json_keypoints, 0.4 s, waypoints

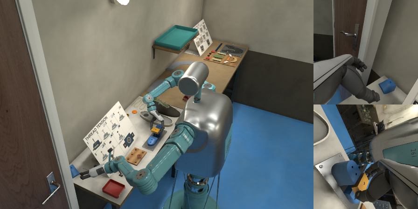R 359 -93 85, 2 45 -89, -100 3 -1, 48, tips 15 14 124, 21 77 125, 4 78 125. L 540 441 127, 76 -25 -60, -34 -94 -3, 78, tips 15 0 124, 21 -93 126, 4 -93 125. Base. Camera -251 1302 1405, 32 -74 -59, -91 -41 2
{"right": {"points": [356.4, -147.3, 191.7, 393.3, -94.0, 85.1, 325.3, -91.8, 84.4], "thumb": [15.4, 14.1, 124.4], "index": [21.5, 76.8, 125.3], "middle": [4.5, 77.6, 125.4]}, "left": {"points": [448.2, 471.4, 198.8, 523.0, 394.8, 125.7, 556.2, 487.4, 129.0], "thumb": [15.3, 0.0, 124.4], "index": [21.2, -93.3, 125.6], "middle": [4.0, -93.4, 125.3]}, "base": [0.0, 0.0, 0.000]}

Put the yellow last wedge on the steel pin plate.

{"right": {"points": [355.7, -147.6, 181.2, 385.4, -94.1, 74.6, 331.9, -92.3, 74.0], "thumb": [17.1, 40.9, 118.9], "index": [20.9, 59.2, 121.5], "middle": [4.5, 66.8, 122.6]}, "left": {"points": [448.1, 471.5, 198.8, 523.0, 394.9, 125.7, 556.2, 487.3, 129.0], "thumb": [15.3, -0.4, 124.5], "index": [21.2, -93.1, 125.5], "middle": [4.1, -93.1, 125.3]}, "base": [0.1, 0.1, 0.000]}
